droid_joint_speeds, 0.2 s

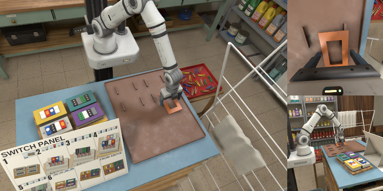R joints -25 39 102 12 35 -167, 559 257 877, 3 14 -99, -4 99 14, 99. Torso joints 505. Base. Camera 1052 -190 1779, -51 28 -81, 35 93 10

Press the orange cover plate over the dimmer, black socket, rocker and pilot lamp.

[0.00, 0.00, 0.00, 0.00, 0.00, 0.00, 0.31, 0.000, 0.000, 0.000, 0.00]
